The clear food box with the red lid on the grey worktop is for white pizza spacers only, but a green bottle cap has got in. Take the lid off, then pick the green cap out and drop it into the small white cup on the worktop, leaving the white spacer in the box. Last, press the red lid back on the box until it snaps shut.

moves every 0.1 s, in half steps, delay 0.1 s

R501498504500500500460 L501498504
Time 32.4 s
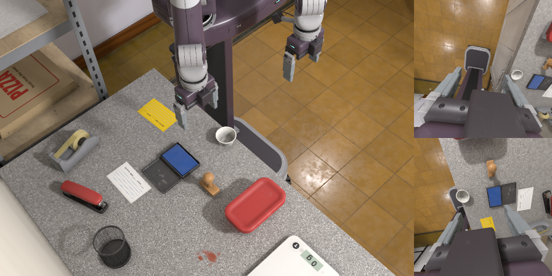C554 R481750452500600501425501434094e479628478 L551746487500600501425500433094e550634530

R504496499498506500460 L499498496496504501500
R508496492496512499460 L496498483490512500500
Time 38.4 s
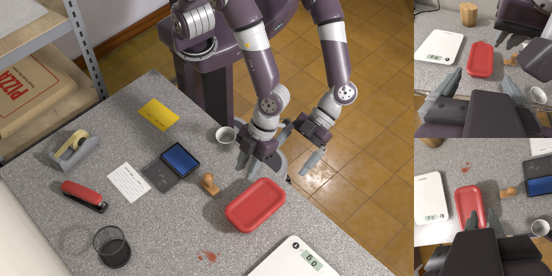C554 R510769417470591470434503575026e502669477 L537773426436553444434500575094e562706515

R499526502e500528498 L501526504e500530500
R499524502e500528498 L500524502e500528500
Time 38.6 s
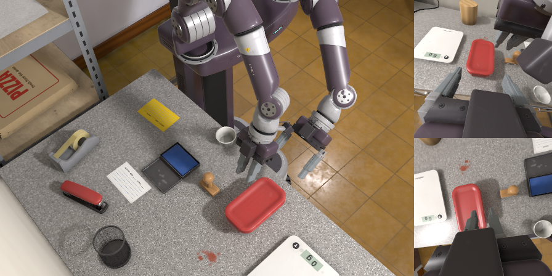C554 R510771417470591470434503575026e502671477 L537775426436553444434500576094e562707515

R501524504e500528500 L499524502e500528498
R501524504e500528500 L499524504e500528500
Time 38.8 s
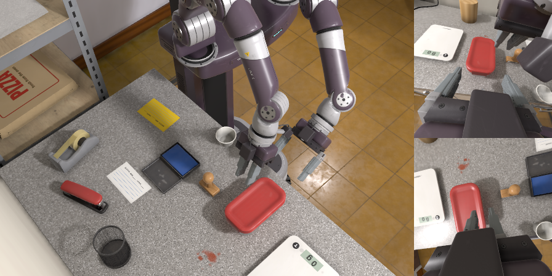C554 R510775417470591470434503575026e502675477 L537779426436553444434500575094e562712515

R500524502e500528500 L501524504e500528500
R500520502e500526500 L500522502e500526500
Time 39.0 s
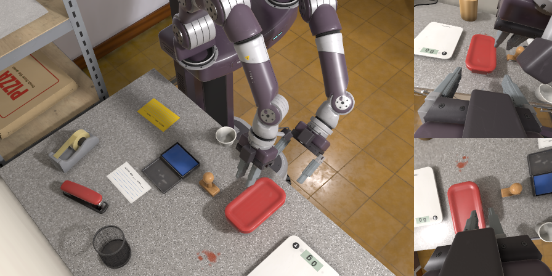C554 R510778417470591470434503575026e502678477 L537782426436553444434500575094e562715516

R499514504e499522502 L500514502e500520500
Re499512502 Le500510502
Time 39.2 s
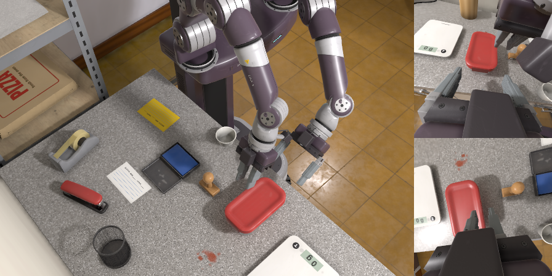C554 R510781417470591470434503575026e501681477 L537785426436553444434500575094e562717516

hold
R500498502
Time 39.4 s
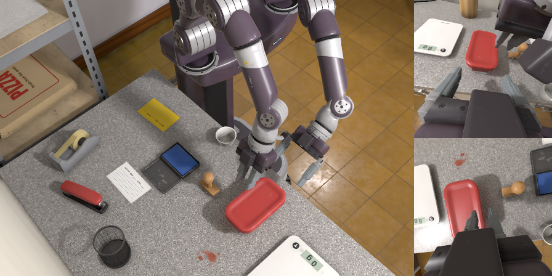C554 R510781417470591470434503575026e501681477 L537785426436553444434500575094e562717516

L499500504
hold
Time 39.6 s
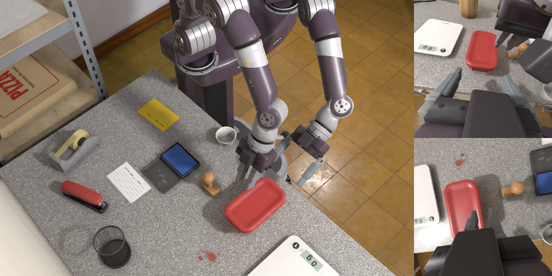C554 R510781417470591470434503575026e501681477 L537784426436553444434500575094e562717516

L498506500499500502500
L494524493493500506500
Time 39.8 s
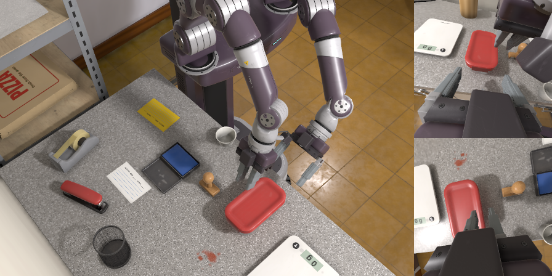C554 R510781417470591470434503575026e501681477 L537785426436553444434500575094e562717516

L488542486490500511500
L485556481487500516500
